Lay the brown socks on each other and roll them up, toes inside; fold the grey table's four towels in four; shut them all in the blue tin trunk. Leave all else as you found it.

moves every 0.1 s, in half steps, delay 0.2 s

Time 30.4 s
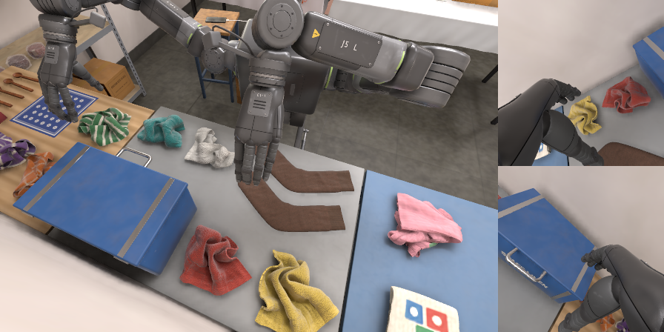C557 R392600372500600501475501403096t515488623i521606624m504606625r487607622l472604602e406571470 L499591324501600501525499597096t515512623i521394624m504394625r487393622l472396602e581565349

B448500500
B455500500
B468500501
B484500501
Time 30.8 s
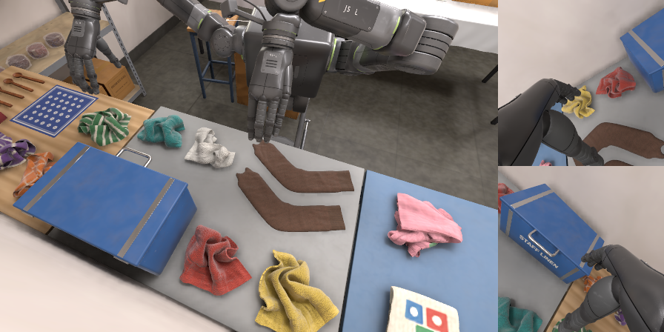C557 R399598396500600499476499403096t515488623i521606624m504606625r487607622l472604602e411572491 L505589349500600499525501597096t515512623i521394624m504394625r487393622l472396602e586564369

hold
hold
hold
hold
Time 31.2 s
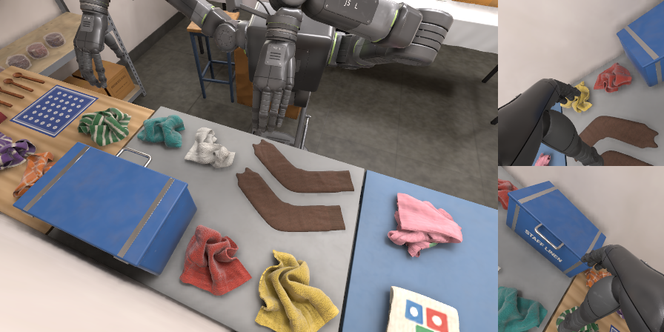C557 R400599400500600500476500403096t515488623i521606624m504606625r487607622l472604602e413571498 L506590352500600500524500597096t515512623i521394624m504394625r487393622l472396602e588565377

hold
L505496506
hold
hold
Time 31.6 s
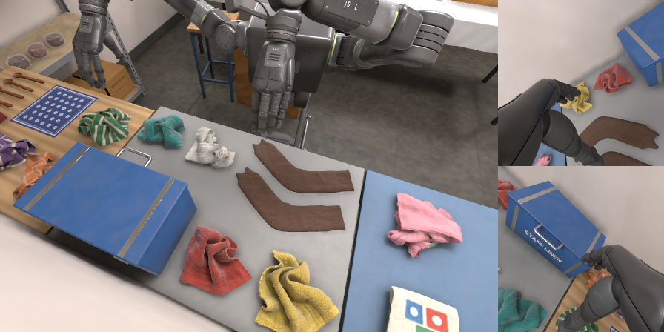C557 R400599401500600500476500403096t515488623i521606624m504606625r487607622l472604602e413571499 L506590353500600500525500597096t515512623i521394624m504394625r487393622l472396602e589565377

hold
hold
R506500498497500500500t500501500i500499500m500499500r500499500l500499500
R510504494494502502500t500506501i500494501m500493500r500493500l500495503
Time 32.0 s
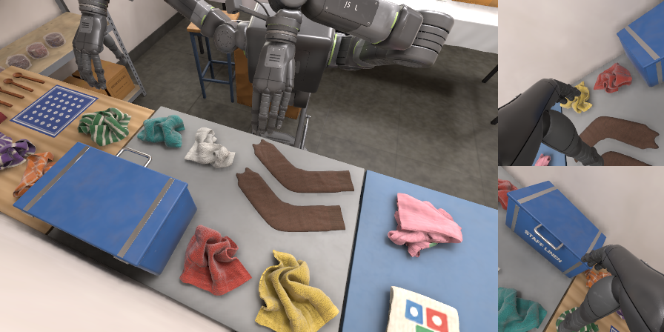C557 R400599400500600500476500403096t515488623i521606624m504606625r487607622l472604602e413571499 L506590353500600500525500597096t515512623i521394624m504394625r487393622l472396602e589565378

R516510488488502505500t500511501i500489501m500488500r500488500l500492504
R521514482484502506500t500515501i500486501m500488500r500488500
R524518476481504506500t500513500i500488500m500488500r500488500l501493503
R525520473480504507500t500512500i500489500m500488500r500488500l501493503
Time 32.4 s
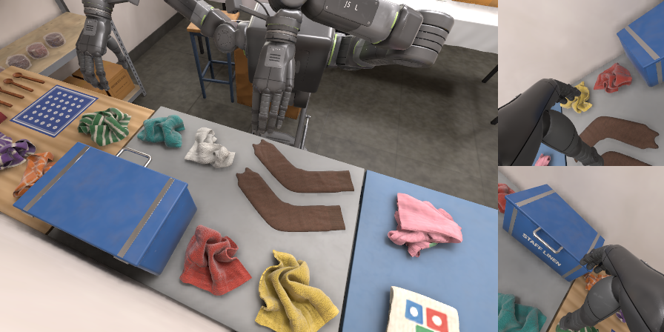C557 R402601397498600493475493404080t515500624i521594626m504595625r488595622l472597606e413573500 L506590353500600500525500597096t515512623i521394624m504394625r487393622l472396602e589565378

R526522472478504508500t500513500i500489500m500488500r500488500l500489502
R527522474478504508500t500513500i500489500m500488500r500488500l500486501
R527520474478504508500t500510500i500488500m500488500r500488500l500488500
R527522474480504507500t500508500i500495500m500495500r500495500l500490500
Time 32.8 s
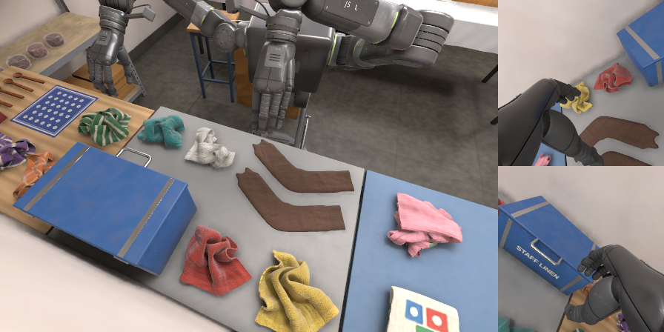C557 R406605392493598480473479406053t515514624i521581626m504582625r488581622l473586609e413575502 L506590353500600500525500597096t515512623i521394624m504394625r487393622l472396602e589565378

R527522474480504507500t500502500i500495500m500495500r500495500l500495500
R526524472480504507500t500502500l500496500
R529524472478504508500t500504499i500495499
R529524472477504507500t500501500i500499500l500499500
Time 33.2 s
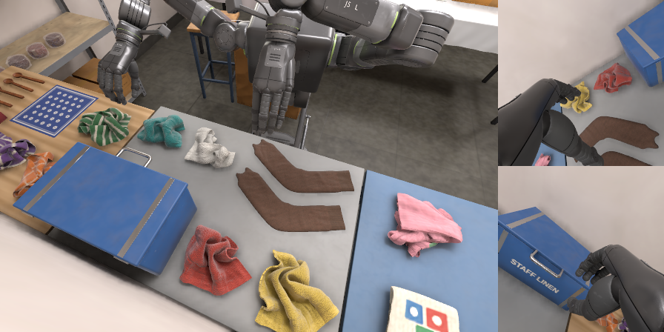C557 R411610386487594467471465411035t515522624i521572626m504572625r488572622l472574609e413574502 L506590353500600500525500597096t515512623i521394624m504394625r487393622l472396602e589565378

R528524471477504507500
R525522471480504507500
R526522472478504508500
R526522472478504508500e465582459
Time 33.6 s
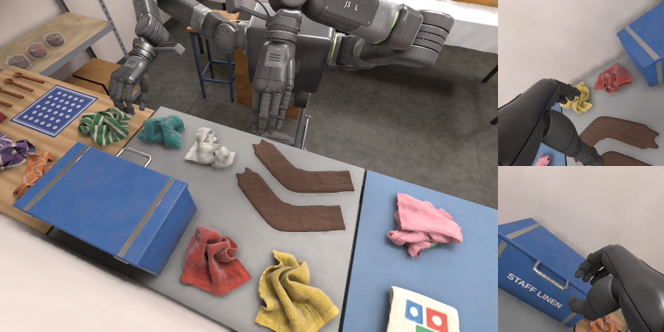C557 R416615379482587453471450418032t515523624i521570626m504571625r488571622l472573609e408582498 L506590353500600500525500597096t515512623i521394624m504394625r487393622l472396602e589565378

R525522473480504507500e471582457
R519522476481504506500e482556460
R510524475482504507500e490516469
R505530472481502509500e495488467
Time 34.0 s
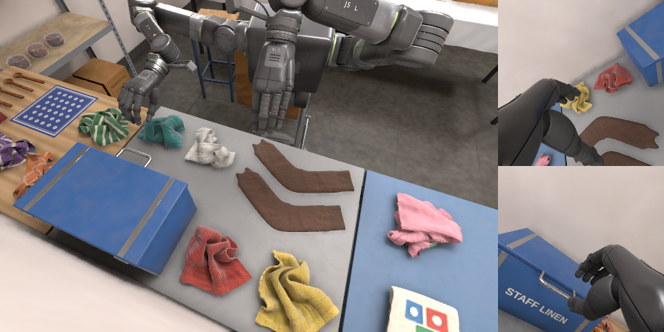C557 R421621373476577441471436428032t515523624i521570626m504571625r488571622l472573609e400600488 L506590353500600500525500597096t515512623i521394624m504394625r487393622l472396602e589565378

R501536470481500509500
R495536473482500507500
R495530478487500506500
R495522485491500505500
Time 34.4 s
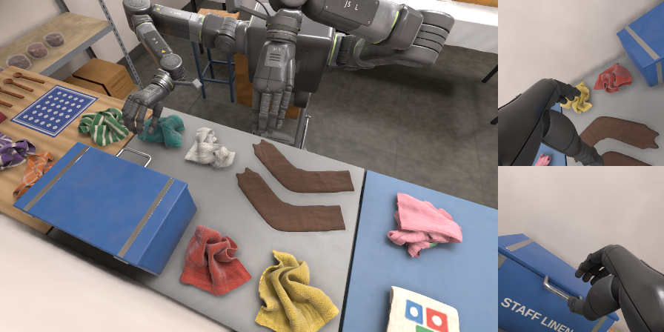C557 R421626367472569433474427436032t515523624i521570626m504571625r488571622l472573609e399598483 L506590353500600500525500597096t515512623i521394624m504394625r487393622l472396602e589565378

R499510493
R502502499
hold
hold
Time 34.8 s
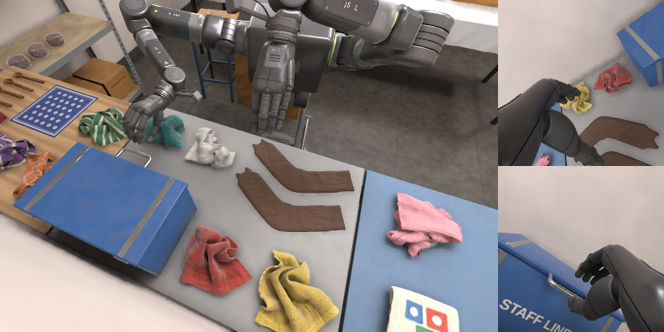C557 R420630364471564429476423440032t515523624i521570626m504571625r488571622l472573609e399596477 L506590353500600500525500597096t515512623i521394624m504394625r487393622l472396602e589565378

hold
hold
hold
R504494502
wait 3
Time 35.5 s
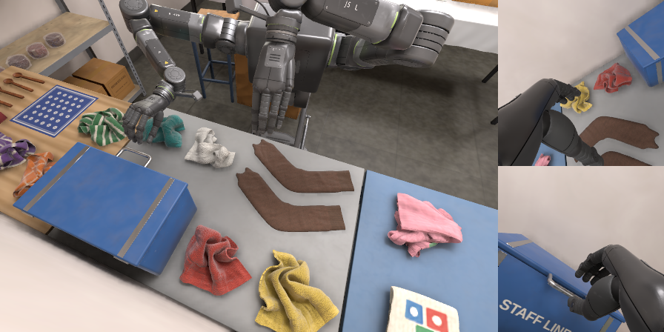C557 R420630364471564429476424440032t515523624i521570626m504571625r488571622l472573609e399596477 L506590353500600500525500597096t515512623i521394624m504394625r487393622l472396602e589565378

R502500499
R500504494
R497510490
R494512484
R494516481
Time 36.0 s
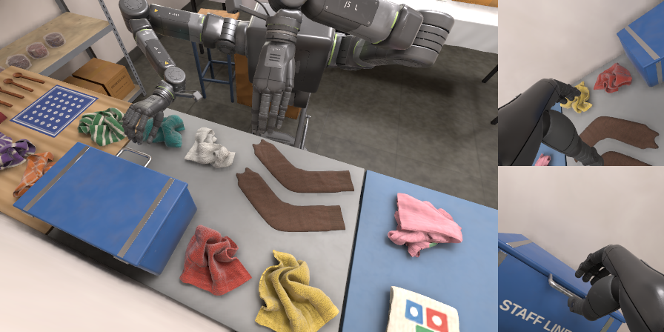C557 R419631363471565429476424440032t515523624i521570626m504571625r488571622l472573609e399595475 L506590353500600500525500597096t515512623i521394624m504394625r487393622l472396602e589565378

R495518478
R493518480
R493516480
R497510487
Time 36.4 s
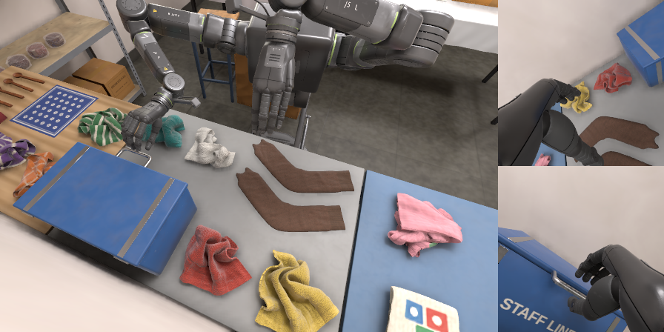C557 R418635359471565429476424440032t515523624i521570626m504571625r488571622l472573609e400592469 L506590353500600500525500597096t515512623i521394624m504394625r487393622l472396602e589565378

R499506493
R500500497
hold
hold
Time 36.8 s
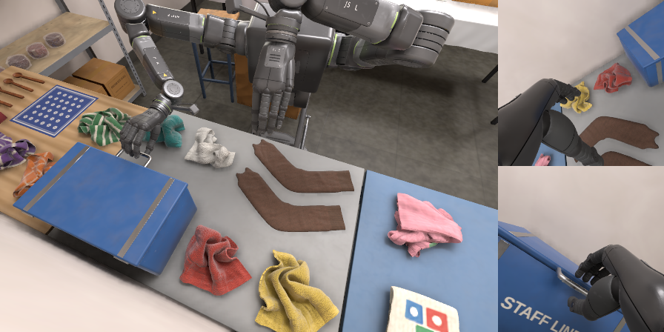C557 R417638356471565429476424440032t515523624i521570626m504571625r488571622l472573609e400592466 L506590353500600500525500597096t515512623i521394624m504394625r487393622l472396602e589565378

hold
Rt500505500i500494500m500495500r500495500l500495500
hold
Rt500505500i500494500m500495500r500495500l500495500
Rt500505500i500494500m500495500r500495500l500495500
Rt500504500i500494500m500495500r500495500l500495500
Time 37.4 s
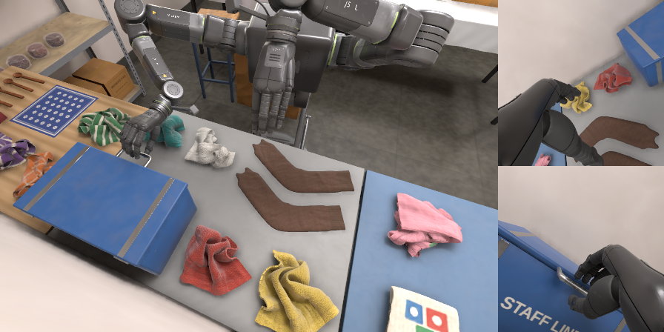C557 R417638356471565429476424440025t515526624i521565626m504567625r488567622l472569609e400592466 L506590353500600500525500597096t515512623i521394624m504394625r487393622l472396602e589565378

Rt500504500i500493500m500495500r500494500l500495500
Rt500505500i500493500m500495500r500494500l500495500
Rt500505500i500493500m500495500r500494500l500495500
Rt500505500i500494499m500494500r500494500l500495500
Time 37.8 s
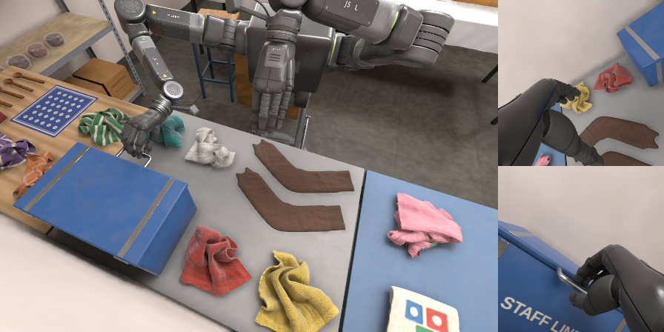C557 R417638356471565429476424440013t515532624i521558626m504561626r488561622l472563609e400592466 L506590353500600500525500597096t515512623i521394624m504394625r487393622l472396602e589565378

Rt500500499i500497499m500494500r500494500l500495500
Rm500494500r500500499l501495500
Rt501511497i499492498m500499499r500497499l501493500
R503498503499500498500t502520494i499489496m500498497r501496498
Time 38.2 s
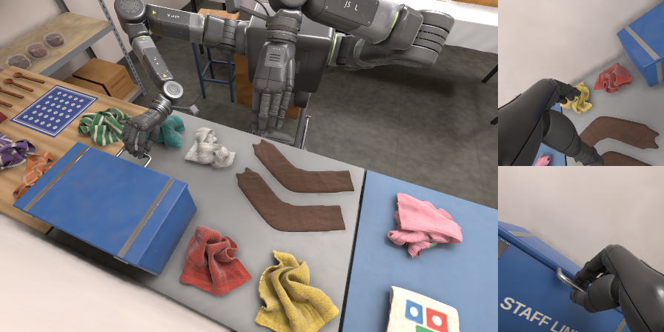C557 R416637356471564429476423440006t515534625i521554626m504555626r487555623l472556609e400592466 L506590353500600500525500597096t515512623i521394624m504394625r487393622l472396602e589565378

Rt502525491i499485494m500496496
Rt502523492r501495498
Rl500499500
hold
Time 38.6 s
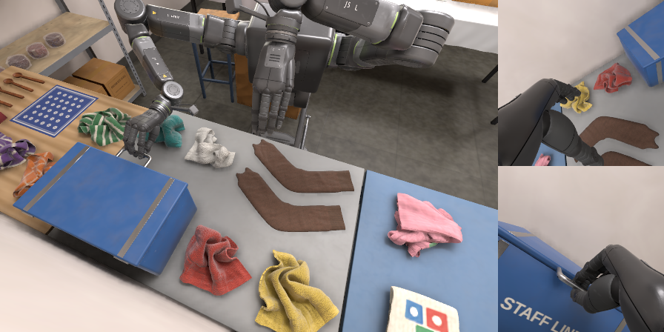C557 R416638356471564429476423440002t515536624i522552626m504554625r487555622l473550609e400592466 L506590353500600500525500597096t515512623i521394624m504394625r487393622l472396602e589565378

Ri496486494
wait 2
R503490503498500501500
R503484503l501499499
R504470502496500501500
R503460500494500502500
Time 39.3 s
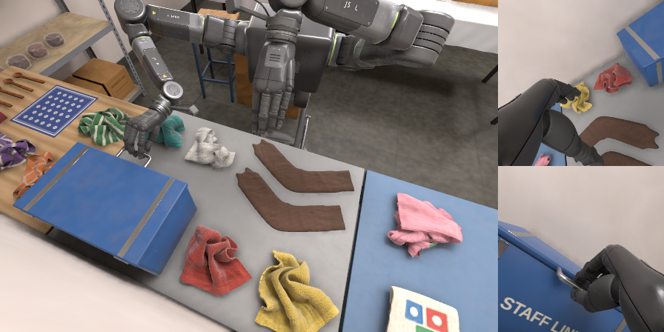C557 R416637356471564429476423440002t515536625i521552626m503554625r487555622l472549609e400592466 L506590353500600500525500597096t515512623i521394624m504394625r487393622l472396602e589564378

R503454500493500504500
R502452499493500504500
R502452499494500502500
R500452497493500501500
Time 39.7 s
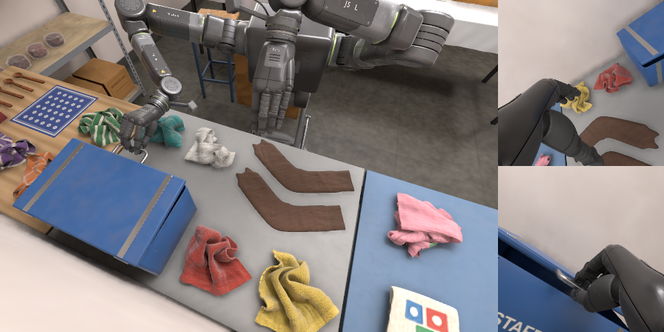C557 R416630355470561427477421443002t515536625i521552626m503554625r487555622l473548609e400591468 L506590353500600500525500597096t515512623i521394624m504394625r487393622l472396602e589564378

R500452494491500502500e504486502
R500452494491500502500
R499450493493500504500
R499452493493500504500
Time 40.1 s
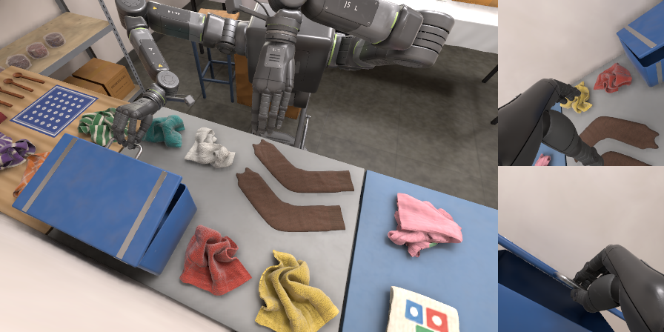C557 R416622354469557424479418447002t515536625i521552626m503554625r487555622l473549609e400590470 L506590353500600500525500597096t515512623i521394624m504394625r487393622l472396602e589565378

R498452491491500502500
R498454489491500502500
R498452489491500502500
R497454487491500502500
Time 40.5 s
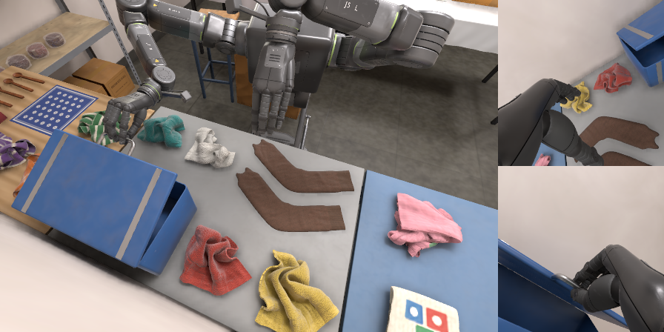C557 R414614351468553422480415450002t515536625i521552626m504554625r487554622l473549609e401587470 L506590352500600500525500597096t515512623i521394624m504394625r487393622l472396602e589565378

R495454485491500502500
R495454485491500502500
R496454483493500501500m501497499r501495498
R496456483493500501500
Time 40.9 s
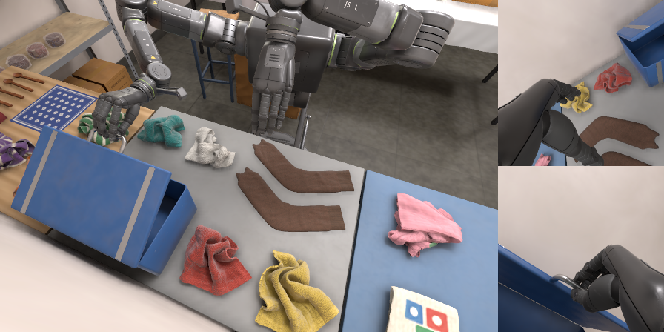C557 R413605347467549419482413455001t515536624i521552626m504553625r487554622l473549609e402584467 L506590353500600500525500597096t515512623i521394624m504394625r487393622l472396602e589564378

R496458483491500502500
R495462485491500502500
R498468489
R500474494494500500500
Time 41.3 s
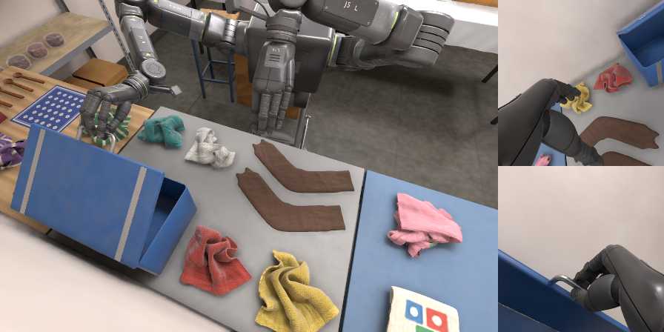C557 R411599343466545418484411458001t515536624i521551626m504553625r488554622l473550609e403582465 L506590353500600500525500597096t515512623i521394624m504394625r487393622l472396602e589564378

R503482500
hold
hold
hold
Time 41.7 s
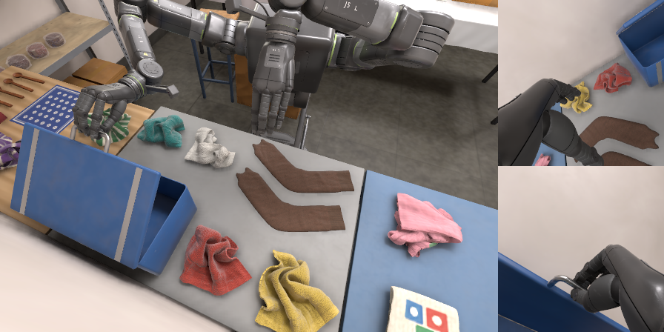C557 R410596341466544417484410460000t515536625i521551626m504552625r488553622l473550609e404580464 L506590353500600500525500597096t515512623i521394624m504394625r487393622l472396602e589564378

R503486500i499488495m500499499r500496498l500498499
R500480497496500501500
R498474489494500502500
R496468483493500501500
R495464478493500501500
R492464475493500501500
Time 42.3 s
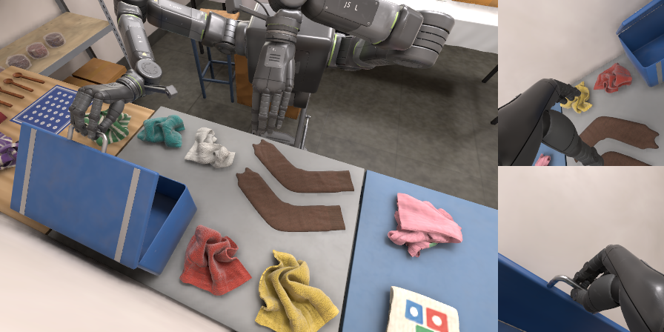C557 R409594339465542416485409461000t515536625i523551626m504553624r487553622l473550609e405579461 L506590353500600500525500597096t515512623i521394624m504394625r487393622l472396602e589564378

R491464474491500502500
R491464471491500502500
R491466471491500502500e511488472
R491466471491498502500e511492470
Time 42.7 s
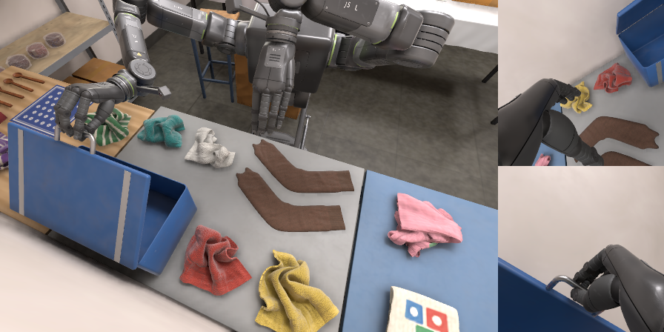C557 R407588333464538414486407465000t515536624i523550625m504552624r487553622l473550609e406577457 L506590353500600500525500597096t515512623i521394624m504394625r487393622l472396602e589565378

R491468471491498502500m500497499l501497499e511494470
R491468471491500502500
R490470469491500502500
R490472469491500502500
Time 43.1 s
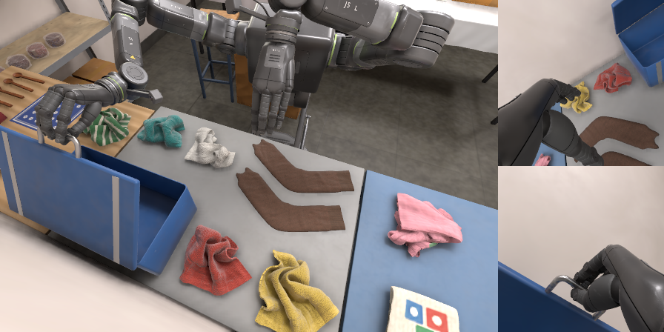C557 R405583327464533413488406469000t515537624i522550625m504551624r488552621l473550609e408576452 L506590353500600500525500597096t515512623i521394624m504394625r487393622l472396602e589565378

R490472469491500502500
R488474468493500501500
R488476465493500501500
R490478467491500502500
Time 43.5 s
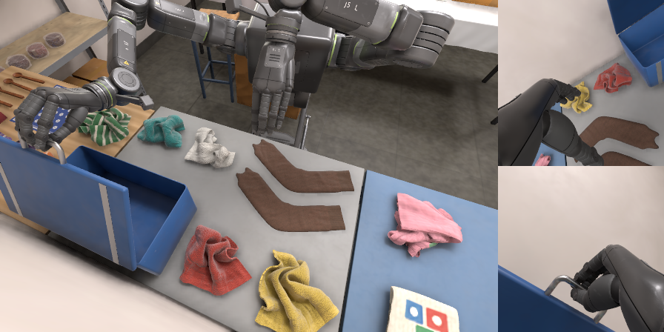C557 R401579319463528411490404474000t515537624i522549625m504550624r488551621l473549609e411576444 L506590353500600500525500597096t515512623i521394624m504394625r487393622l472396602e589564378

R488480465491500502500i498491496m500500499l502497499
R487482466491500502500
R488484465493500501500
R488486465493498501500
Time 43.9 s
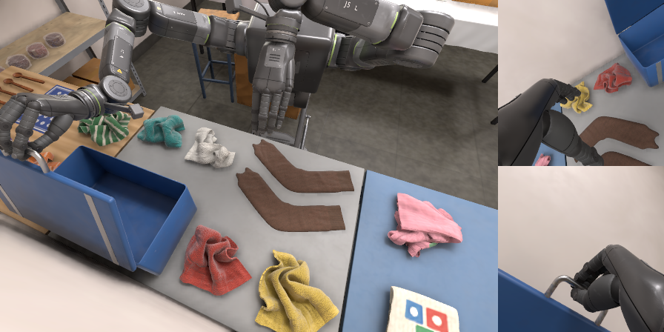C557 R398575311463523410492403478000t515537624i522549625m504550623r488551621l474550609e414578436 L506590353500600500525500597096t515512623i521394624m504394625r487393622l472396602e589564378

R488486465493498501500
R487488464491500502500i498492497r500499500l501496498
R487490464491500502500e516536452
R486492462491500502500i498492497
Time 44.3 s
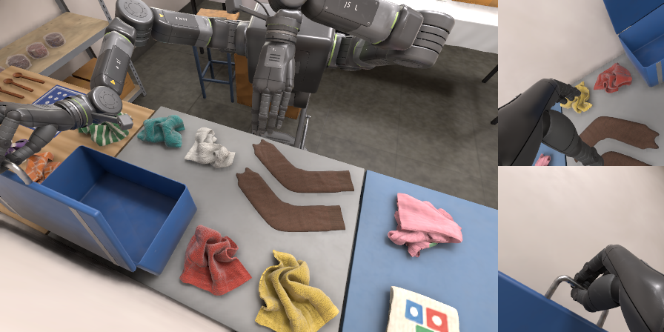C557 R395574304463519409493402482000t515537624i522548625m504550623r488551621l474550609e416580430 L506590353500600500525500597096t515512623i521394624m504394625r487393622l472396602e589564378

R487494466493500501500l502496498
R490496469493500501500
R493496477e517540462
R495498485t503520492i500492497r500499499e505546472
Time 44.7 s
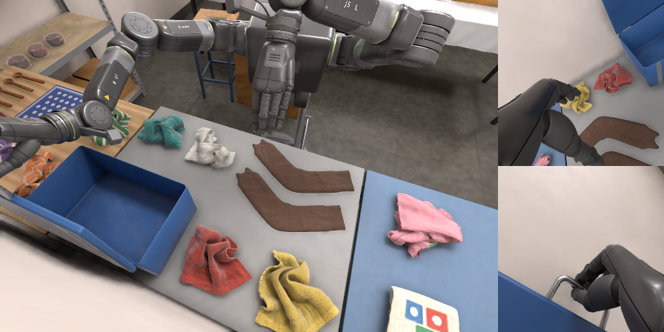C557 R392573296462514408495401487000t515537624i520549625m504550623r488550621l473550609e420586421 L506590353500600500525500597096t515512623i521394624m504394625r487393622l472396602e589564378

R498498494497500500500
hold
R503498503
hold
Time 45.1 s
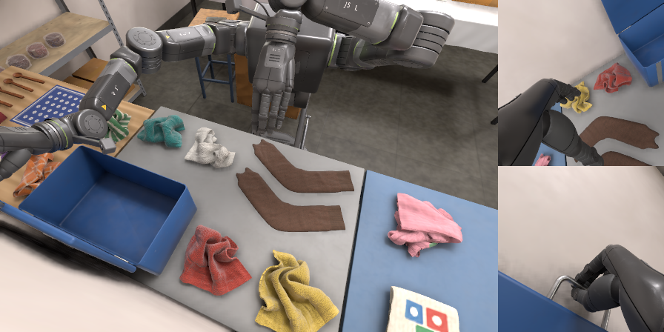C557 R390572292462512408496401488000t515538624i521549625m504550623r488550621l473551609e422593416 L506590353500600500525500597096t515512623i521394624m504394625r487393622l472396602e589564378

hold
R503498503500500497500
R501496502503500497500
R502496499505498496500
R500496497506498495500e502508496
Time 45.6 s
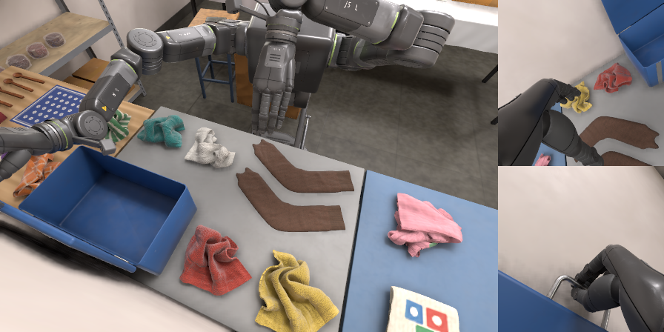C557 R390573292462512408496401488000t515538624i521550625m504550623r487550621l473551609e422593416 L506590353500600500525500597096t515512623i521394624m504394625r487393622l472396602e589564378

R500494497506500495500e502510496
R500494497507500496500e503508497
R502494499505500496500e503508495
R503494500503500497500
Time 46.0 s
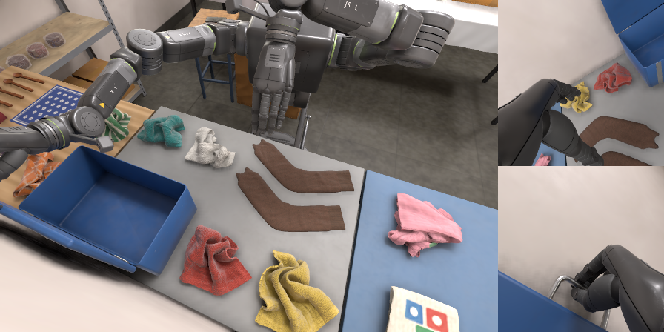C557 R390573291463518409494402483000t516538624i521550625m504550623r487550620l473551609e422593416 L506590353500600500525500597096t515512623i521394624m504394625r487393622l472396602e588564378

R503494503
hold
hold
R504496505t501510497i499496498l501498499
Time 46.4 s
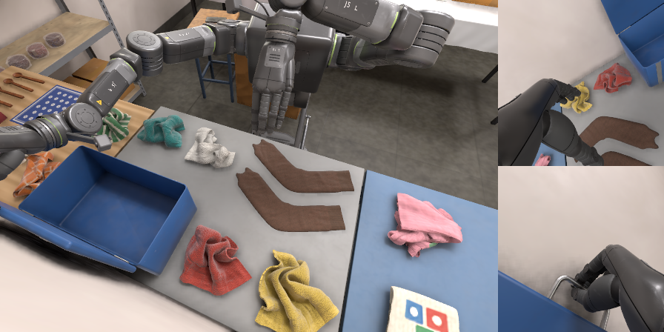C557 R390573290463520410493402481000t516538624i521550625m504550623r487550620l473551609e422594415 L506590353500600500525500597096t515512623i521394624m504394625r487393622l472396602e589564378

Rt500501500i500501500r500501500l500501500
Rt500499500m500501500
Rt500499500i500502501m500502500r500502500l500501500
Rt500499499i500502500m500503500r500502500l499502500
Rt500498499i500503500m500504500r500503500l500502500
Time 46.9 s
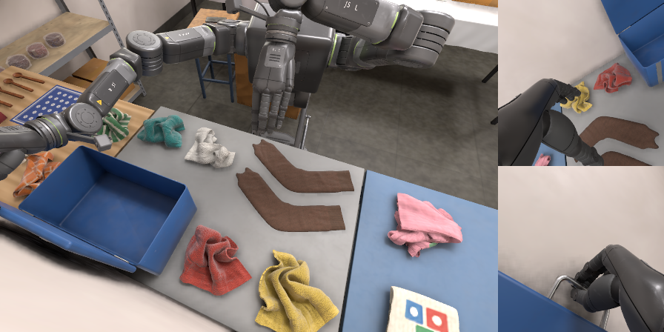C557 R390573290463520409493402481000t516536625i521551626m504550622r487551621l474552609e422594416 L506590353500600500525500597096t515512623i521394624m504394625r487393622l472396602e589564378

Rt500492500i500511500m500510502r500511501l499510500
R504498502t499487500i501519499m500513502r500511500l499512500
Rt499491500i500516498m500510502r500510500l500510500
Rt500498500i500507499m500506501r500506500l500508500
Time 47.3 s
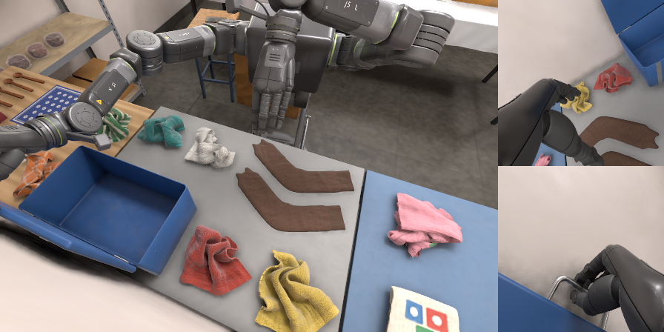C557 R390572291463520409493402481013t516530624i521557627m504559624r487559621l473559609e422594415 L506590353500600500525500597096t515512623i521394624m504394625r487393622l472396602e589564378

Rt500502500r500504501
Rl499503500
hold
hold
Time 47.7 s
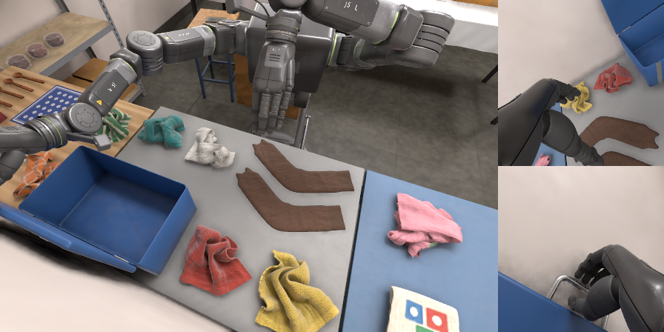C557 R390573290463520409493402481027t515526624i521568625m504567625r487568622l473569609e422594415 L506590353500600500525500597096t515512623i521394624m504394625r487393622l472396602e589564378

hold
hold
R505494503
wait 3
R506496510502500499500
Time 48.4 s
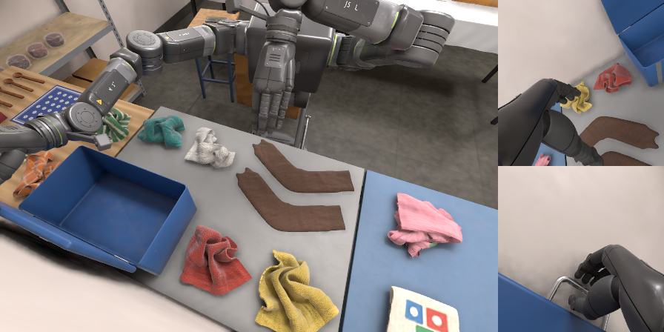C557 R390572290463520409493402481026t515526624i521568625m504567625r487568622l472569609e422594415 L506590353500600500525500597096t515512623i521394624m504394625r487393622l472396602e589564378

R509496516
R512494526
R516492531
R518492540
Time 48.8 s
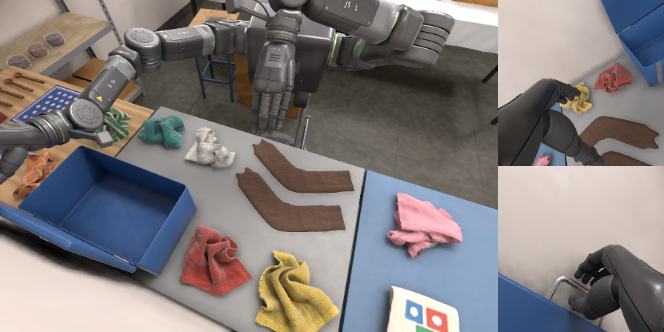C557 R391573292463521410492402480026t515526624i521568625m504567625r487568622l472569609e421593417 L506590353500600500525500597096t515512623i521394624m504394625r487393622l472396602e589564378

R521494543t500497500i500503500m500504500r500504500l500504500
R523494549506500498500t500491500i500509500m500510500r500510500l500510500
R526496554512500495500
R528498560518500493500
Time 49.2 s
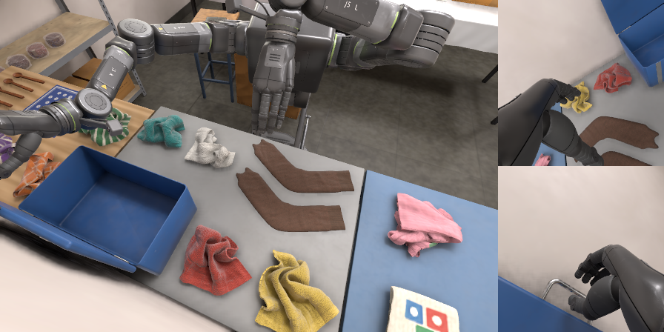C557 R394572300463521410492402480030t515524624i521570625m504569625r487570622l472572609e415591425 L506590353500600500525500597096t515512623i521394624m504394625r487393622l472396602e589564378

R531500566523498490500
R530500569529498488500
R530502569529500488500
R529502565529500488500
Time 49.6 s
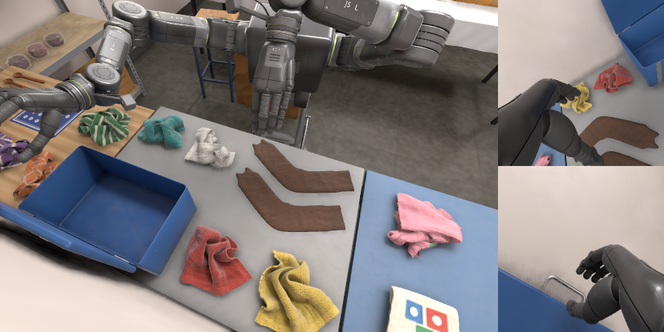C557 R399573312465535413487406467045t515517624i521577625m504577625r487578622l472579609e410584438 L506590353500600500525500597096t515512623i521394624m504394625r487393622l472396602e589564378

R527504556526500491500
R521502543519500491500
R515500529513500494500
R507498515507500496500
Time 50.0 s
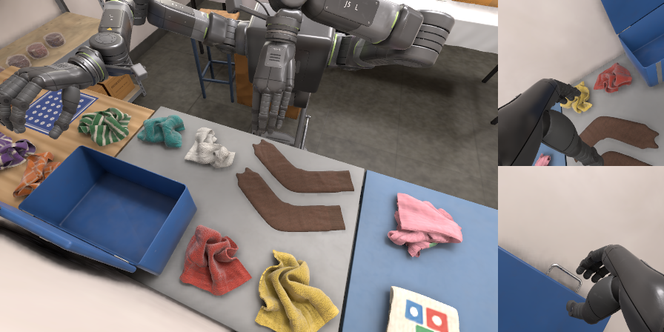C557 R404574325468553422480415451045t515517624i521577625m504577625r487578622l472579609e409575451 L506590353500600500525500597096t515512623i521394624m504394625r487393622l472396602e589564378

hold
hold
hold
hold
hold
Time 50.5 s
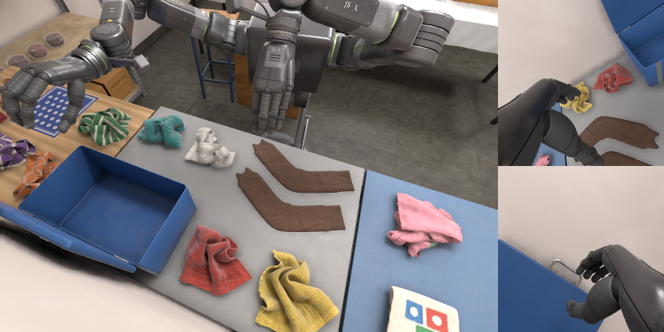C557 R405575328469557424478418447045t515517624i521577625m504577625r487578622l472579609e409572455 L506590353500600500525500597096t515512623i521394624m504394625r487393622l472396602e589565378

hold
R501496502
hold
R503496500
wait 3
B498503500
B494512500
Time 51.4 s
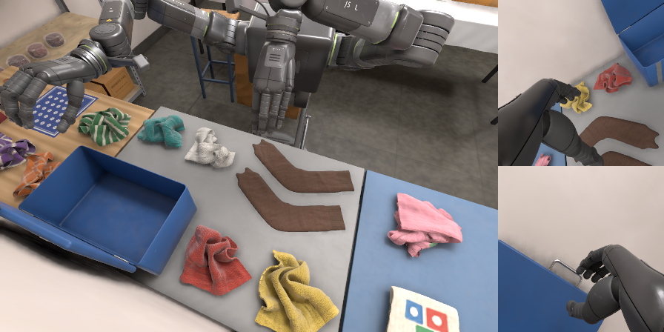C557 R405575327469557424478418447045t515517624i521577625m504577625r487578622l472579609e410572455 L506590353500600500525500597096t515512623i521394624m504394625r487393622l472396602e589564378

B489526500
R514490504 B483538500
B478547500
B476552500
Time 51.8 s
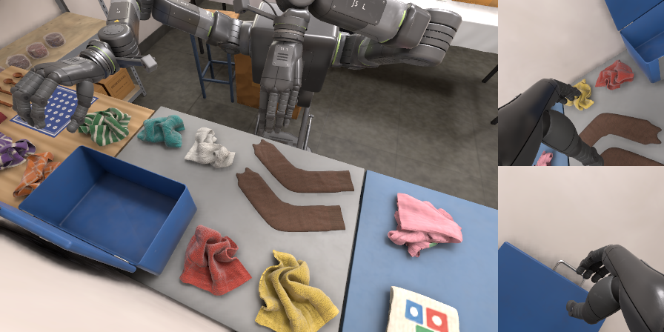C557 R411576329469558424478418447045t515517624i521577625m504577625r487578622l472579609e415572456 L512590354501600500525500597096t515512623i521394624m504394625r487393622l472396602e595564379

B475555500
B477551500
B480544500
B485534500
